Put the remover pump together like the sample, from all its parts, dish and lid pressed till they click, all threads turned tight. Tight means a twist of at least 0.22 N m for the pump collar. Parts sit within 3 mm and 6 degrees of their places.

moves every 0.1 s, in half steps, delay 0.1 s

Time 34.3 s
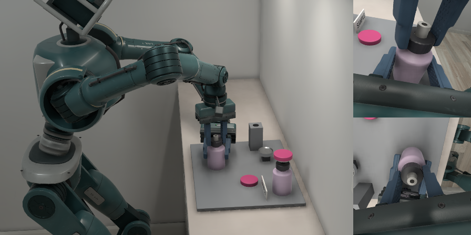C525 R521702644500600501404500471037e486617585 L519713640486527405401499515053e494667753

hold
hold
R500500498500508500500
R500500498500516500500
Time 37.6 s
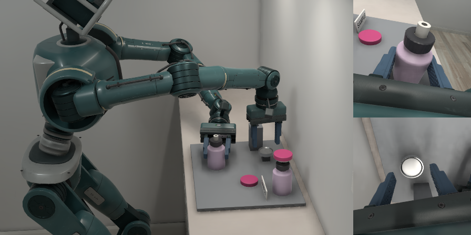C525 R559710651500600500402500483062e499637610 L519713640486526404401499514053e494668753

R502526501
R500524502
R500520500500500500460
R500512500500500500460
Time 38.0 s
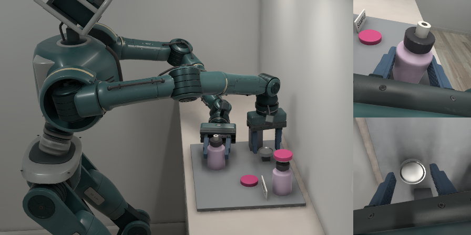C525 R559715652500600500402500482062e499640611 L519713640486526404401499514053e494668753

R500506500500500500460
R500502500500500500460
R500500500500500500460
R500500500500500500490
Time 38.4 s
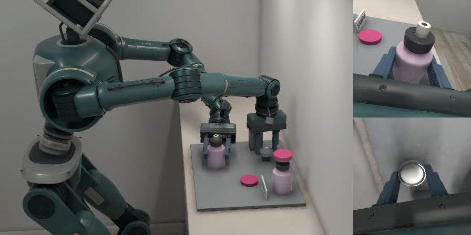C525 R559716652500600500402500482044e500641611 L519713640486526404401499514053e494668753

R500500500500500500490
R500500500500500500490
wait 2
R500480500
R496458499
R476436495500498500500
R449428491500496500500
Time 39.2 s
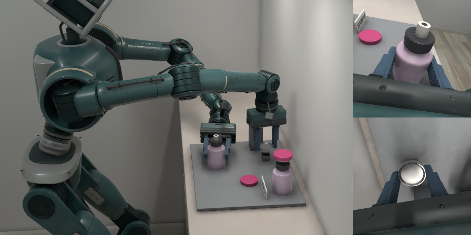C525 R559711651500600500402500482044e499639610 L519713640486526404401499514053e494668753

R425428487500492500500e469418437
R410436482500488502500
R401444482500486502500
R401446482500486502500
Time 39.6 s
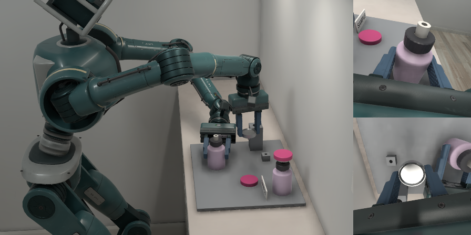C525 R543697649501600500403501476044e493624598 L519713640486526404401499514053e494668753

R404452483500488502500
R412460484500488502500
R434480489499492502500
R459500493499496502500
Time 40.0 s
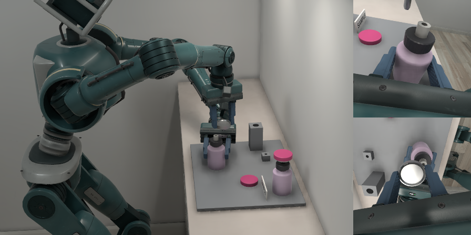C525 R524687645501600500406501467044e484613586 L519713640486526405401499514053e494668753

R481514498
R496514499
R500510500
hold
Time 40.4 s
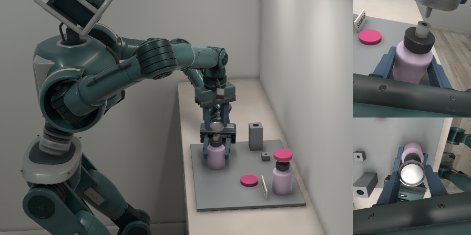C525 R521689645500600500406500467044e483612584 L519713640486526405401499514053e494668753

hold
hold
R500506498
R498510499
R498512499
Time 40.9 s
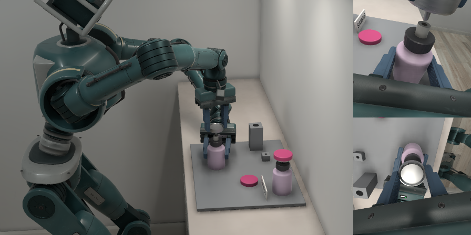C525 R521691644500600500406500466044e483613584 L519713640486526404401499514053e494668753

R500510500
R500508500
hold
hold
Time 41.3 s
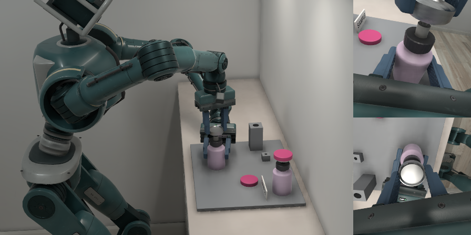C525 R520692644500600500406500467044e484614584 L519713640486526404401499514053e494668753

hold
R500504500
R500510500
R500512500
R500512500
R500512500
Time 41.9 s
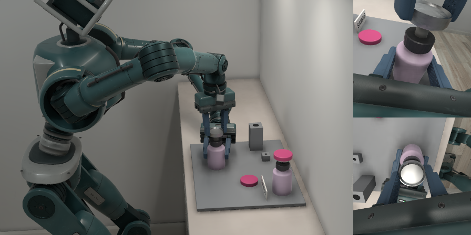C525 R521694644500600500406500467044e484614584 L519713640486526404401499514053e494668753

R500514500
R500520500
R500524500
hold
